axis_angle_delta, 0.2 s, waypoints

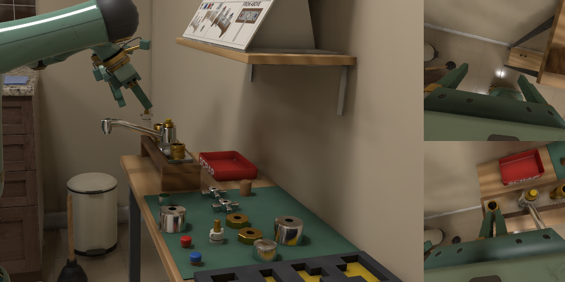R 513 46 154, 57 1 -82, 1 -100 0, 7. L 473 309 120, 34 0 -94, 0 -100 0, 110. Base. Camera 298 -1183 385, 30 92 -25, 95 -30 4

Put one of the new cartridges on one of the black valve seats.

right position: 0.1 0.5 -0.4; rotation: 0.62 -0.41 0.67 0.3; gripper: 0.0
left position: 0.0 0.0 0.0
base: 0.0 0.0 0.0
